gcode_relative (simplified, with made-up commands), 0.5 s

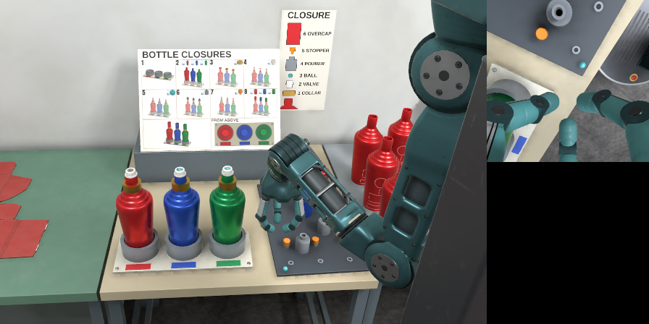R 369 137 143, 0 0 -100, -99 15 0, 22, tips 0 -19 153, 16 10 152, -17 10 152. Base. Camera -422 391 839, 82 -18 -54, -19 -98 2

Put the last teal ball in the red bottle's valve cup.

G91 G1 X-17.1 Y-18.3 Z-37.0 A0.0 B0.0 C0.0 S21.7
